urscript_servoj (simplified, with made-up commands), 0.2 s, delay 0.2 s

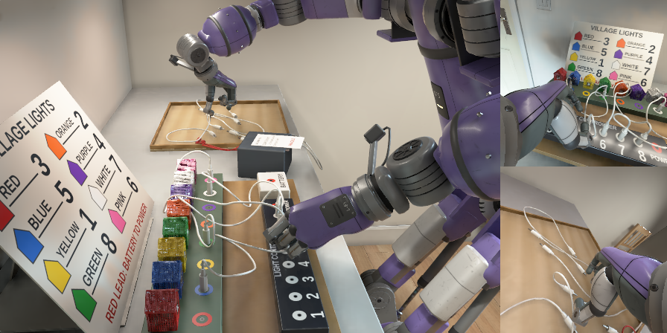R joints 112 50 -109 71 80 -102 157, 486 -430 60, 0 0 -100, -71 -71 0, 35, tips 15 12 111, 15 81 112, 7 43 74, -10 41 66. L joints 95 99 -114 136 -17 -28 147, 377 280 78, 32 -57 -76, -88 -47 -1, 14, tips 17 -27 106, 17 -67 108, 6 -44 74, -10 -40 66. Torso joints 423. Base. Camera 464 893 465, -4 -92 -40, -100 5 -1
right: servoj([1.9614, 0.8688, -1.8997, 1.2381, 1.3970, -1.7853, 2.7370])
right: rq_move(161)
right: set_thumb([0.015, 0.012, 0.111])
right: set_index([0.015, 0.081, 0.112])
right: set_middle([0.007, 0.043, 0.074])
right: set_ring([-0.010, 0.041, 0.066])
left: servoj([1.6580, 1.7343, -1.9946, 2.3736, -0.2925, -0.4810, 2.5575])
left: rq_move(219)
left: set_thumb([0.017, -0.027, 0.106])
left: set_index([0.017, -0.067, 0.108])
left: set_middle([0.006, -0.044, 0.074])
left: set_ring([-0.010, -0.040, 0.066])
set_torso([0.423])
set_base([0.000, 0.000, 0.0000])

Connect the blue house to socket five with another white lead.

right: servoj([1.9606, 0.8678, -1.8998, 1.2367, 1.3969, -1.7849, 2.7365])
right: set_ring([-0.010, 0.040, 0.066])
left: servoj([1.6607, 1.7086, -2.0075, 2.3636, -0.3131, -0.4972, 2.5796])
left: rq_move(232)
left: set_thumb([0.017, -0.032, 0.104])
left: set_index([0.018, -0.062, 0.106])
left: set_middle([0.006, -0.043, 0.073])
left: set_ring([-0.010, -0.041, 0.065])
set_base([0.000, 0.000, -0.0001])
